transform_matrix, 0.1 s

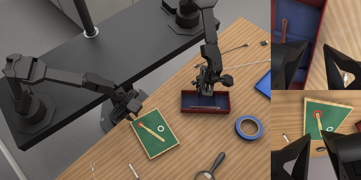R 397 -96 109, 44 16 -88, -33 94 1, 22. L 433 235 44, -15 -16 -98, -78 62 1, 32. Camera 807 -236 1147, -44 18 -88, 55 83 -10
right matrix: -0.836 -0.329 0.439 0.397 -0.288 0.944 0.159 -0.096 -0.467 0.007 -0.884 0.109; gripper: 0.022
left matrix: -0.605 -0.782 -0.146 0.433 -0.766 0.623 -0.163 0.235 0.218 0.013 -0.976 0.044; gripper: 0.032

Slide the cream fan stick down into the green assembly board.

right matrix: -0.836 -0.328 0.439 0.382 -0.287 0.945 0.159 -0.114 -0.467 0.007 -0.884 0.126
left matrix: -0.604 -0.782 -0.152 0.432 -0.766 0.622 -0.160 0.238 0.220 0.020 -0.975 0.060
